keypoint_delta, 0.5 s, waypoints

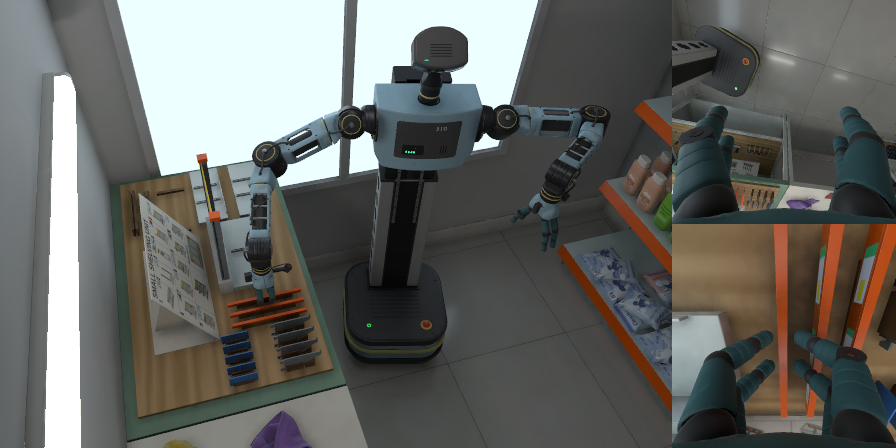R -192 1560 1151, 0 100 0, 28 0 -96, 21, tips 18 -19 131, 19 18 131, -19 18 131, -19 -18 131. L 624 1355 1252, -12 99 -7, 51 0 -86, 112, tips 19 66 131, 19 -66 131, -19 -66 131, -19 66 131. Base. Camera 1611, 2 73 68, 100 -2 0

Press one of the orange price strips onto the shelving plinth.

R500502500502501491496500510t500505500i500496500m500495500r500505500 L500500500t500500500i500501500m500500500r500500500 B500500500
